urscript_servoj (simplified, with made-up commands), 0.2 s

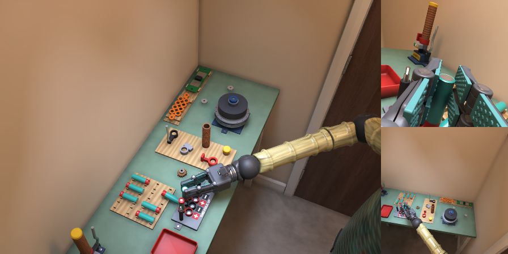R joints 26 50 123 117 -2 -2 51, 660 -27 104, 54 84 -1, 84 -54 -1, 20. Torso joints 729. Base. Camera 274 501 1195, 37 -53 -76, -82 -57 0
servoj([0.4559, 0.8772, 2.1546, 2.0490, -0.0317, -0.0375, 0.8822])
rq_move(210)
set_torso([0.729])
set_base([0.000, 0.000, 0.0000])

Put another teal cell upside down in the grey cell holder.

servoj([0.4447, 0.8690, 2.1591, 2.0353, -0.0359, -0.0502, 0.8726])
rq_move(230)
